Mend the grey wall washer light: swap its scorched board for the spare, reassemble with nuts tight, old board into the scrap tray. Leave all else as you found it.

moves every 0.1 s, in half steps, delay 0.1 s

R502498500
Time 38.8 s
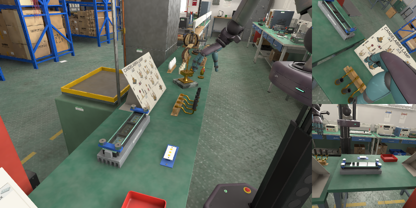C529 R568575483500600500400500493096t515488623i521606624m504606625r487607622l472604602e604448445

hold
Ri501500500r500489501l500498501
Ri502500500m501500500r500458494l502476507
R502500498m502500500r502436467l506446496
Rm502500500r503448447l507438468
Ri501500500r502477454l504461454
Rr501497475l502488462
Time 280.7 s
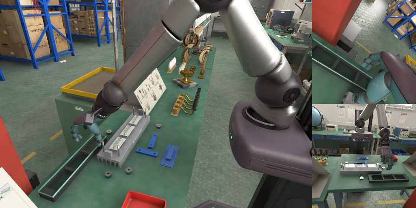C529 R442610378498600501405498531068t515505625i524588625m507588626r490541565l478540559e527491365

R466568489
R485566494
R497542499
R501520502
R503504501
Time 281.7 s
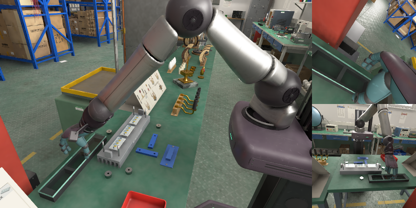C529 R433622375498600501405498531068t515505625i524588625m507588626r490540566l479539560e518503362

R502536499
R503538501
R503536501
R503534501
R503524501
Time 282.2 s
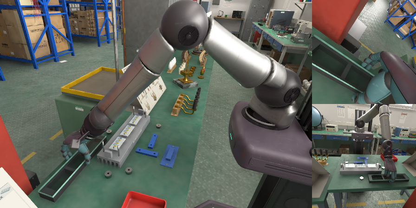C529 R433630375498600501405498531068t515505625i524588625m507588626r490540566l479539560e516509357

R503512501499498503500
R503502501
hold
R503498501500500500500
R503498501
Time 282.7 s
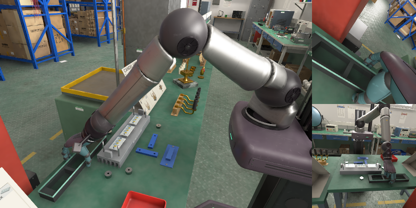C529 R433632375497600501405497530068t515505625i524588625m507588626r490540566l479539560e515513353

hold
hold
Rt500504500i500495500m500495500
hold
Rt500504500i500495500m500495500
Rt500504500i500495500m500495500
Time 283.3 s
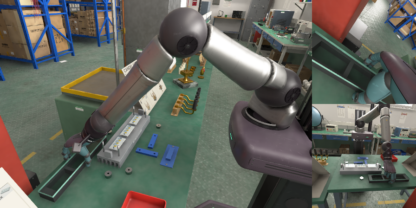C529 R433632375497600501405497530061t515508625i524584625m507584626r490540566l479539560e515513353

Rt500504500i500495500m500495500
Rt500504500i500495500m500495500
Rt500504500i500501500m499500500
Rt500507500i500497500m500496499r500500499l500500499
Rt501515498i499493499m500493498r500500497l500500497
Rt501522497i499488499m500488497l501500497
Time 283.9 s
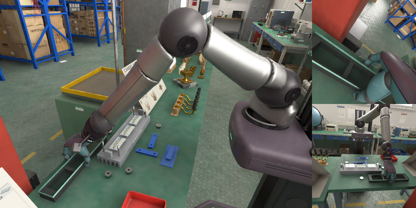C529 R433632375497600501405497530053t515512625i524580626m506580626r490540566l479539559e515513354

R501488502r500500497
R501468502t501522496i499487498m499487497r500500497l501501497
R501438502i499488498
R503410501t502523496r500500497e527426574
R506390503m500489497r500500497l500500498e538416589
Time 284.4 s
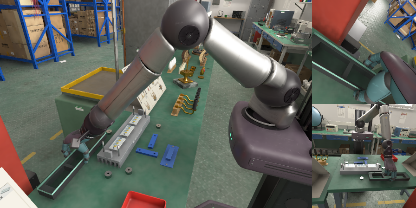C529 R433627375497600501405497530051t515513625i523578625m506578625r490540561l479540555e516509356

R509382509e544416592
R524394523500500500500r500501497l500500498e550424578
R548420545e551434554
R569452562e549446530
R580478575r499501499l500501499e541458507
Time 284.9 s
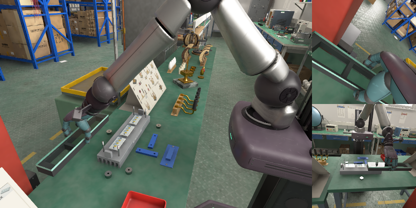C529 R438606380497600501405497530051t515513625i523578625m507578625r490541557l479540552e526492372

R585494579
R586500581
R588502581r500501499l500501499
R588502581500502500500e513492470
R588502581e506496478
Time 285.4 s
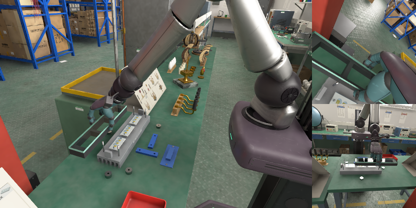C529 R455605397497600501405497530051t515513625i524578625m507578625r490542556l478541551e533485369

R587502582e505496493
R581504576e499500507
R568510565e492506511
R550512545
hold
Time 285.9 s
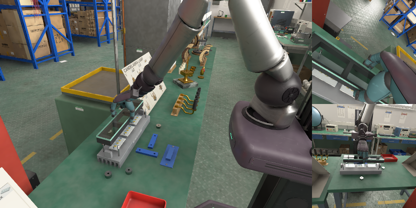C529 R471607412497600501405497531051t515513625i523578625m507578625r490542556l478541551e534484367

hold
R505498504
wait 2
R500498500
R500500500
R500506500
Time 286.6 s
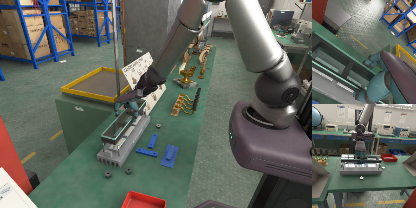C529 R474608414497600501405497531051t515513625i524578625m507578625r490542556l478541551e533485367

R503510501
R503514501
R503516501
R503516501
R503514501
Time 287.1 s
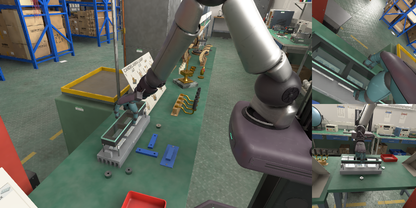C529 R473610414497600501405497531051t515513625i524578625m507578625r490542556l478541551e530488366

R503508501
R503504501
hold
hold
hold
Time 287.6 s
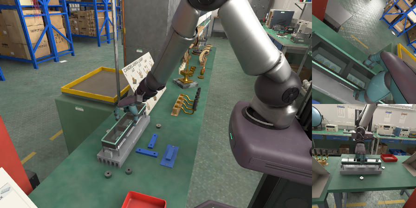C529 R473613414497600501405497531051t515513625i524578625m507578625r490542556l478541551e528490366

R503504501
R503512501
R503518501499500498500
R503518501
R503518501t500523496m499489498
R503518501
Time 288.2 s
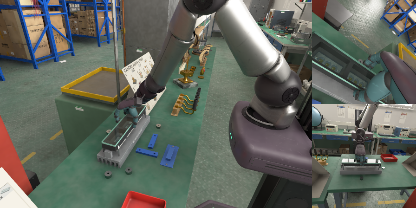C529 R473616414498600501405498531051t515513625i524578625m507578625r490542556l478541551e526492366

R503520501
R503518501
R503512501
hold
hold
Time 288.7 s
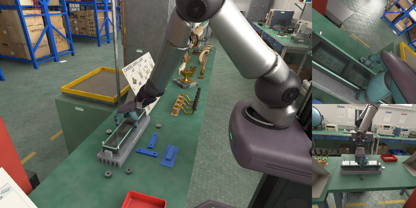C529 R473620414498600500405498531051t514513624i523578625m506578626r490542556l478541551e523496365

hold
R503508501
R503516501
R503516501
hold
